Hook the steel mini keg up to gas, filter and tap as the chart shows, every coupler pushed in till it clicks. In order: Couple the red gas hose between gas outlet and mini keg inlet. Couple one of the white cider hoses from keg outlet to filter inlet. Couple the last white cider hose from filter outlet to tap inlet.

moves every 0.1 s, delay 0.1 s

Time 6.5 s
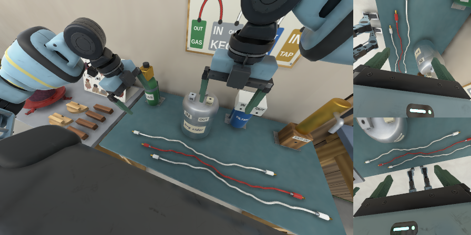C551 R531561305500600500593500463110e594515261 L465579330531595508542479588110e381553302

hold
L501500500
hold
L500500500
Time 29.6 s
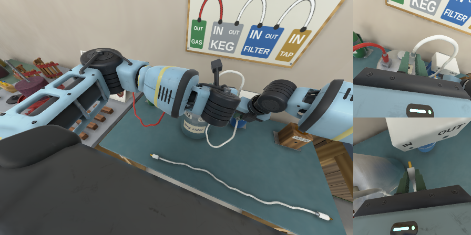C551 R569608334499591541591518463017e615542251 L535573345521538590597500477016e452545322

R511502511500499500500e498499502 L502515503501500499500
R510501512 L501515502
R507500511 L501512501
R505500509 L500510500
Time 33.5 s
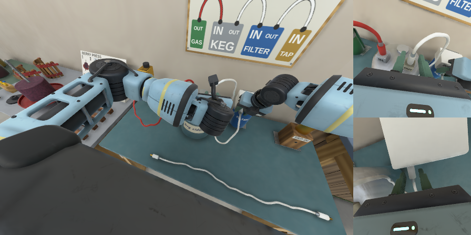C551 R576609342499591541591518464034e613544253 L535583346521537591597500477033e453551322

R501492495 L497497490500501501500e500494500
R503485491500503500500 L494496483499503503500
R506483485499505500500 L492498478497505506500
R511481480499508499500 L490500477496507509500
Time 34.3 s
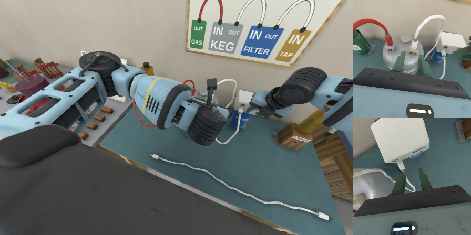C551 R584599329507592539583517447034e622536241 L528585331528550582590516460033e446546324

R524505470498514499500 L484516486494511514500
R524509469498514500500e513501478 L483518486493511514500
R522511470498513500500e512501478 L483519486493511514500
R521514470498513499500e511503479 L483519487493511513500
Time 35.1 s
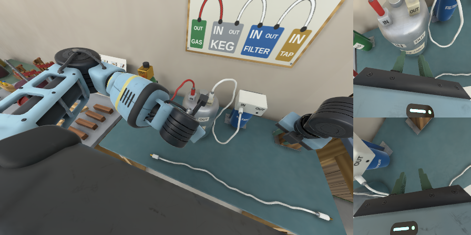C551 R603607302522593528555511417034e632539222 L514600319526576560560536428033e434544324

R517518470498514500500 L484519488493510514500
R516519471498513499500 L484521487493511514500
R516518471498513499500 L483520488493511514500
R516517471498514499500 L482521488492510514500
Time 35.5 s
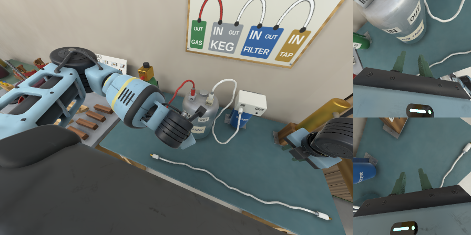C551 R610616289528594520537509408034e635543214 L506610313518586548539538416033e432545324

R516517472498514499500 L483520489493510513500
R516517472498513499500 L482520489493510513500
R516517471498513499500e503504483 L482520489492510514500e501500500
R516516472498514499500 L482520490492511514500e502500500
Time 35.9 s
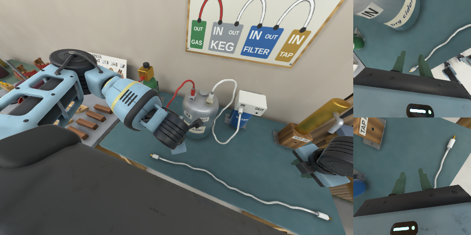C551 R617623277533594511518506402034e637546207 L499618308506593536519534408033e431546324

R516516473498513499500 L482519492493511513500e502502500
R516516472498513499500 L481519493493510513500
R516515472499514500500 L480519495492510514500
R517514473499514500500 L480518497492510514500
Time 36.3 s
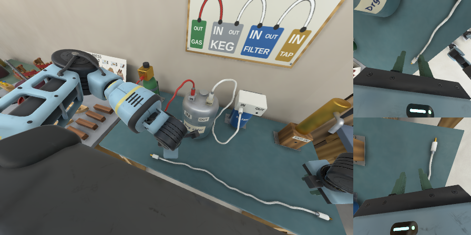C551 R624630264535594502497503400034e637548198 L490626304492596525497525403033e431547324

R517515473498513499500 L480519498492510513500
R516516475498513499500 L480519499492511513500
R515517477498512499500 L481519500493511513500
R513516482498510499500 L484517501494509512500
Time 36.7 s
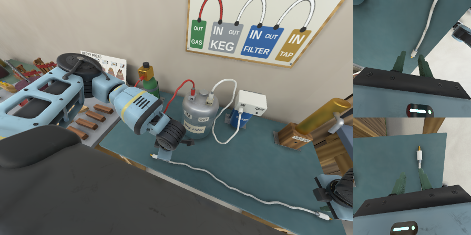C551 R631636253535593493477501403034e637550192 L481635304476596516478511403033e432550324

R510514487499508499500 L488516501495507510500
R507510493500505500500 L491512501496505507500
R504507496500503500500 L494508501497503504500
R502503499 L497504501
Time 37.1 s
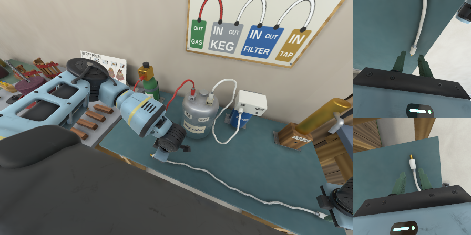C551 R635642248535593488467500405034e637552191 L476641304465593512467500405033e434553323

R500501500
hold
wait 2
R499500501 L499500500 B500499500
R497500501e500497505 L497500501 B500497500
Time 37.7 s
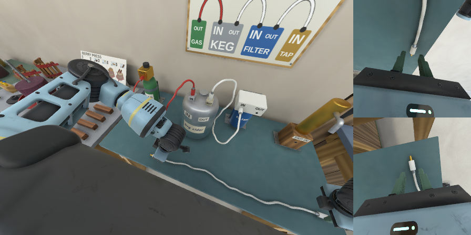C551 R635642248535593488467500406034e637552192 L476642304465593512467500406033e434553323

R494500502 L494500502 B500495499
R492500504 L492500503 B501492499
R489501504 L489500503 B501489499
R488500506 L487500504e489496499 B501487499
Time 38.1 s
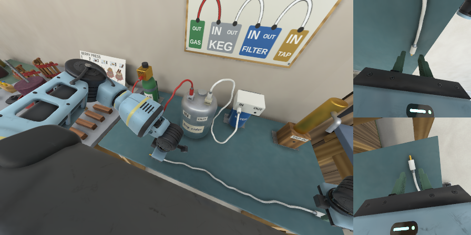C551 R632642249535593488467500406034e638551194 L473642305465593512467500406033e431552323

R487500506 L486500504e488494499 B501486498
R485500506 L485500504 B501486498
R485500506499499500500 L485500505 B501486498
R485500506 L485500504 B501486498
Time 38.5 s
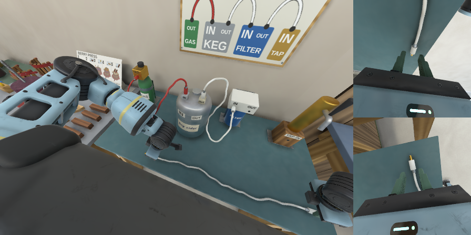C551 R626642252535593488467500406034e638552200 L467642307465593512467500406033e424550323

R487500505 L486500504 B501487498
R489500504 L488500503500499500500 B501489499
R490500504 L490500503 B500490499
R492500503 L492500502 B500493499
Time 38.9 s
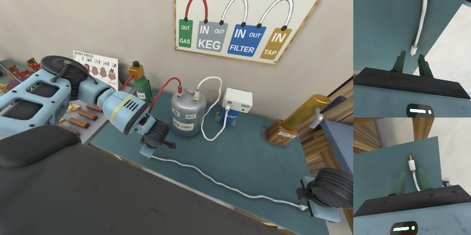C551 R621642254535593487468499405034e637553204 L461642308465593511468499405033e418550322

R496500501 L495500501 B500496500
hold
R499500501
hold
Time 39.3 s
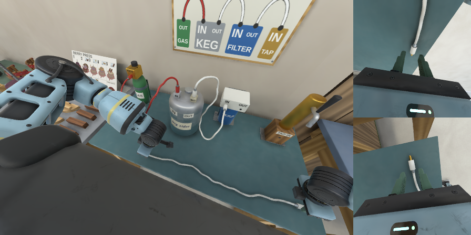C551 R619642254535593487468499405034e636553205 L459642309465593511468499405033e417550321

hold
hold
R503505499 L499506499
R505510498 L497512498e497513498
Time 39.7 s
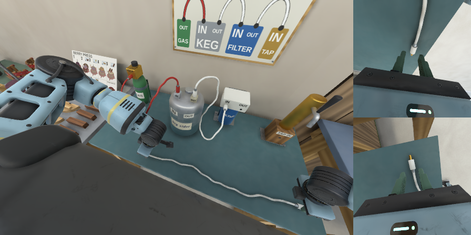C551 R620643254535593487468499405034e636554205 L459643309465593511468500405033e417550321

R507515497500499500500 L495517498e494520496
R508517497501499500500 L495519498501499500500e495518497
R508517497 L495518500e498513498
R507514498 L495515501
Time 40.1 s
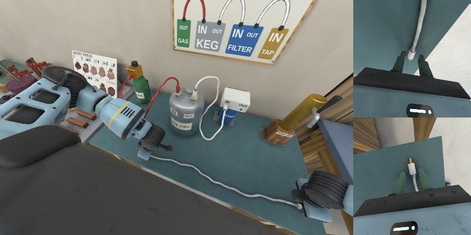C551 R623650253535593488468500405034e636556204 L457650308464593512468500405033e415557320

R505511499 L495511502
R503508499 L496508502
R501504500
hold
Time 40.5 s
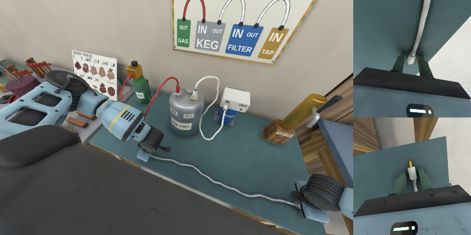C551 R624653253535593488468500405034e636557205 L455654309465593512468500405033e415559320

L500501500
hold
R500501500500500500467 L500501500500500500466
hold
L500501500
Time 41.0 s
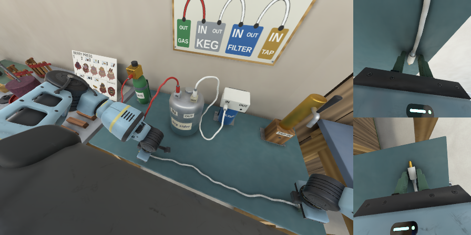C551 R624653253535593488468500405017e636557205 L455654308464593512468500405018e415559320

hold
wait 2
R500497501500499500500 L502496501500501500500
R500493502499498499500 L504489501500503499500
R500488505498495499500 L509480499500506498500
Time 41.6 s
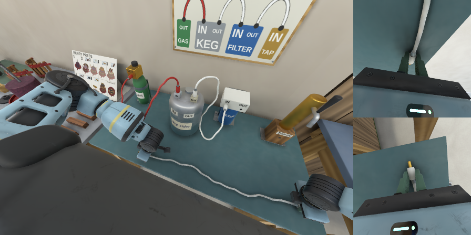C551 R624653253536593488469500405017e636557204 L456652308465593512467500405016e414558320

R500485509498492499500 L516474498500509498500
R501485514497489498500 L525471498500513497500
R501488519496487498500 L533470498500516496500
R501492522495485498500e497495520 L538473497500516495500e523483506
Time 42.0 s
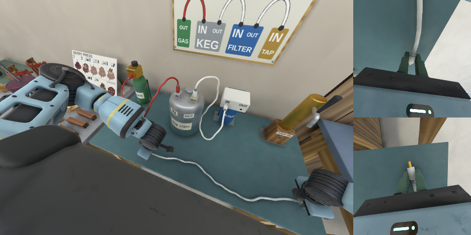C551 R625647258539591490483497402017e636555208 L464641308471594517453502412016e418552322

R501495524495485498500e496496522 L542476496500517495500
R501497524495485497500e495498522 L545477496500517494500
R501498523495484497500e495499520 L546479496500517494500
R501498524496484498500e495498519 L547481497501517494500
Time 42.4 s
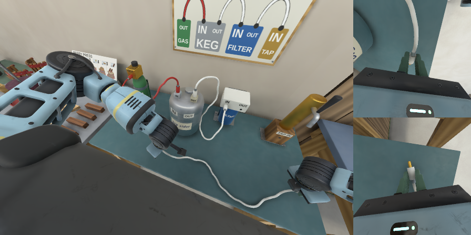C551 R625645268545589492505489401017e634554217 L483631307484596523433507426016e430546324

R501498523496485498500 L547482497501517494500
R501498523496484498500 L548482497501517493500
R501498523495484498500 L548482497501517493500
R501499521495485498500 L548483497501517493500e526490497
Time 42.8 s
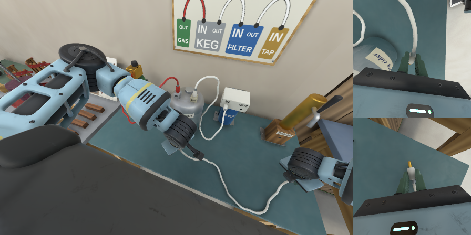C551 R625644278548587498528482406017e631553224 L504622305500596527417515446016e442542324

R500499521496485498500 L549483497502517493500
R501499521496484498500 L549484499502517493500
R501499521495484498500 L549485500502516493500
R500498521495485497500 L550485503503516493500
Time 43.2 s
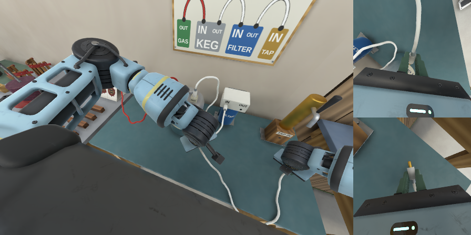C551 R626644287551586503549474417017e629553231 L525616305516595527408524469016e453539322

R500498520496485497500e493496514 L549486505503517493500e521495495
R500499520496484498500e494495513 L548488510503517492500
R500499520495484498500 L547489515504516492500
R500499519495485498500 L544493521504516493500
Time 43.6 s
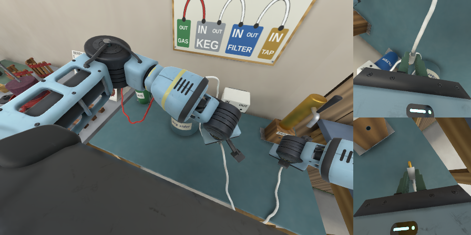C551 R626643296553584510566467432017e626551236 L546610309532591526406535494016e461538320

R501498520495485498500 L542495527504516493500
R501498519495485498500 L537499531504516493500e507509498
R501498520496485498500e497505504 L532500534504515493500e507508498
R503499518496486498500e498507502 L526501532504513494500
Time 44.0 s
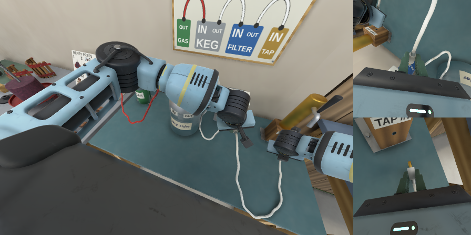C551 R626642304553584515578460452017e624551239 L564608320547586522412543519016e466541319

R504501515497488498500e497503504 L520502527503510496500
R503499513498492499500e497499504 L513500519502506497500
R502499509499495499500 L506501512501503498500
R501500504 L502500506
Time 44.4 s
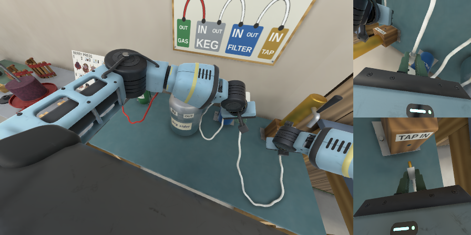C551 R628642311552583520583457466017e623552241 L571608331554582519417547532016e468545318

R501500501500499500500 L500500502
hold
hold
hold
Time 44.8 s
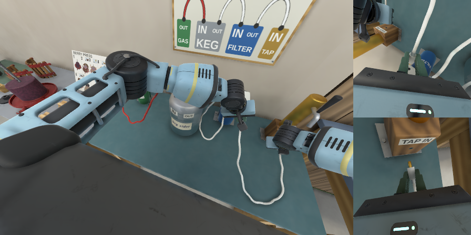C551 R628642311551583521584456467017e623552241 L572608332554582519418547532016e468545318

R503499502 L501500505
R506498505 L502500509500501500500
R509497509 L504501513500502500500
R509497510 L504501515
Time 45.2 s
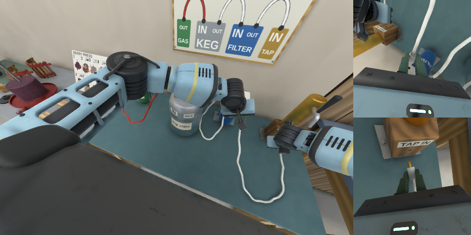C551 R630642313551583520584456467017e622552242 L572608334554582519418547533016e469546318

R507498509 L504500513
R504499507 L503500509
R503500507 L503500507
R502500506 L503500506
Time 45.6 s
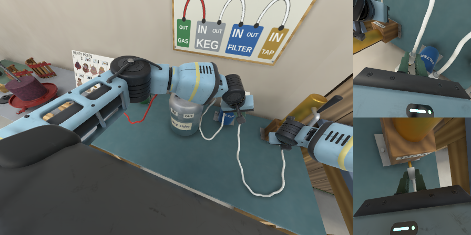C551 R632641317551583520584456467017e621553243 L574609339554582518418547534016e470548317

R502500505 L502500505
R502500504 L502500504
L501499504
L501499502
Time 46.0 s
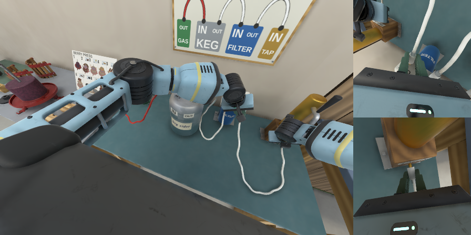C551 R633641319551583521584456467017e621553244 L575609341554582518418546533016e471549316

hold
hold
R501500502 L501499503
R502500506 L502499506
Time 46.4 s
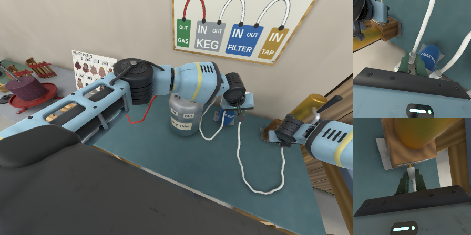C551 R633641319552583521584456467017e620553244 L575609342554582518418547533016e472549316

R503500509 L504499509
R504500511 L505499511
R505500512500500500500 L505499511
R506500514 L506499513
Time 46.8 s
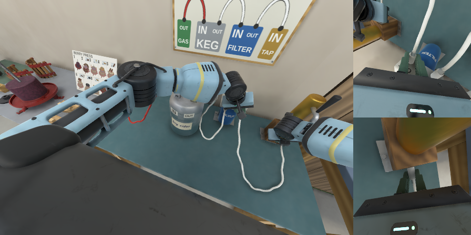C551 R635641322551584518584456467017e619555248 L576609345553583518418546533016e475550316

R506501514 L506499513501500498500
Re497499503 L506499513
hold
hold
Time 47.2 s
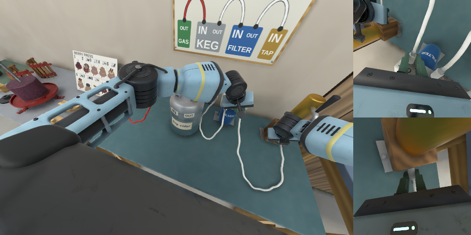C551 R635641322551584518583456467017e619555249 L576609345553583517418546533016e475551316

hold
R504501510 L504499510
R502500506 L502500506
R501500502 L500500502502500498500e494494503
R499500498 L499500499
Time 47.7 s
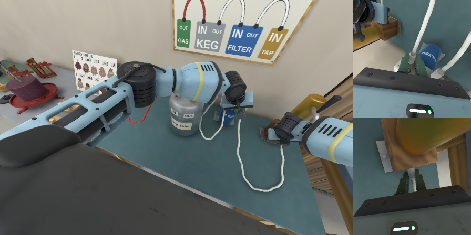C551 R634641321552584518584456467017e619554246 L575609344554582518418547533016e473550316

L498500499
hold
hold
hold
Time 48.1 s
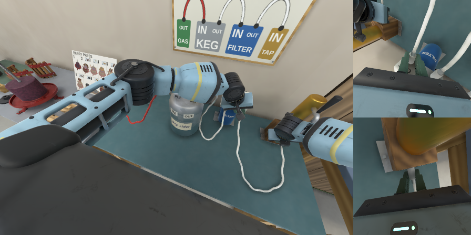C551 R634641320552583519584456467017e619554246 L575609343555582518419547534016e472549316

R499500498
hold
L498499499
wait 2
L497499497
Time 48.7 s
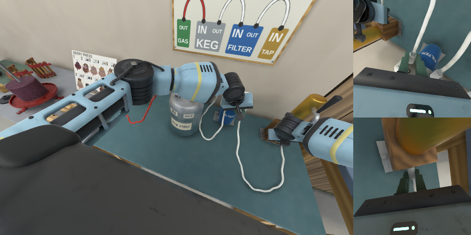C551 R634641320552583520584456467017e619554246 L575609343555582518419547534016e471549316

L496499494
L496498493
L497498494
L499498499
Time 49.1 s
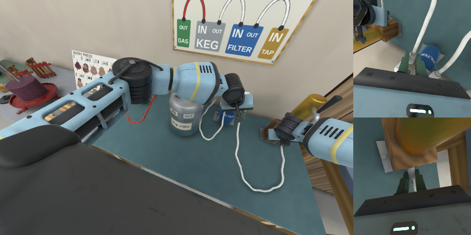C551 R634641320552583520584456467017e619554245 L574609340555582518418547534016e470548317

L502499504
L504499509
L505499512
L505499512
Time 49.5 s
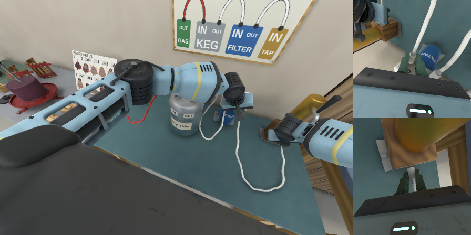C551 R634641320552583520584456467017e620554245 L575609344555582518418547534016e472550316

L504498511
L505498513
L506498515
hold
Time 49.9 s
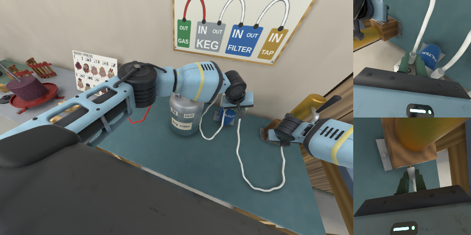C551 R634641320551583520584456467017e620554246 L576609345553583516418546533017e475551316

hold
L503499510
L501499506
L499499502
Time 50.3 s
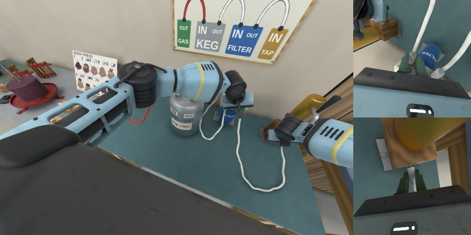C551 R634641320552583520584456467017e620554246 L575609344554583517418546533016e473550316

L497500498e494494504
L497500497
hold
hold
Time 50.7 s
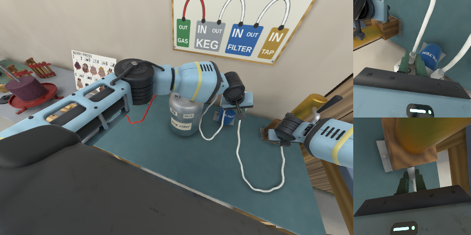C551 R634641320552583520584456467017e620554245 L575609343555582518419547534016e472549316

hold
hold
L497499497
L496499494
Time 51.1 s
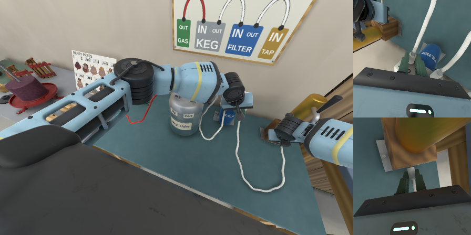C551 R634641320552583520584456467017e620554245 L575609342555582518419547534016e471548316

L496498493
L497498494
L500498500
L503500505
